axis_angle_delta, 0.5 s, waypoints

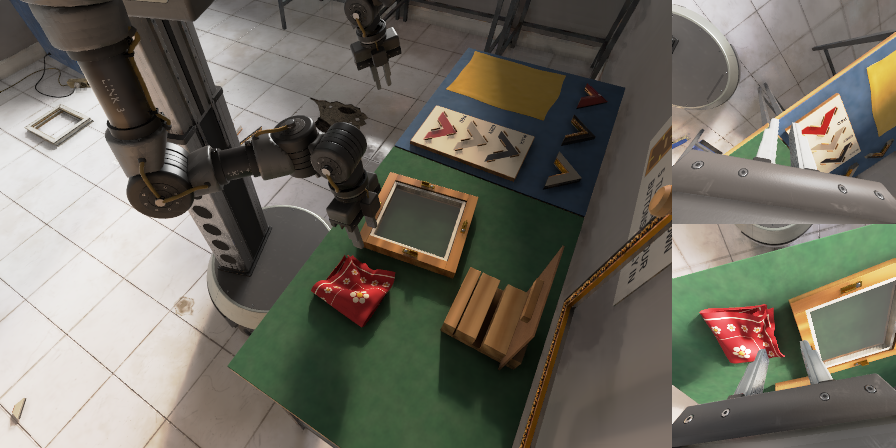R 394 -224 109, 22 -3 -97, 29 96 3, 45. L 344 222 151, 22 11 -97, 87 43 25, 16. Base. Camera 480 -649 741, -19 55 -81, 96 26 -5

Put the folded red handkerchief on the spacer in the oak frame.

right position: -1.4 -11.5 -1.9; rotation: -0.14 0.44 -0.89 6.1; gripper: 5.4
left position: 0.0 0.0 0.0
base: 0.0 0.0 0.0
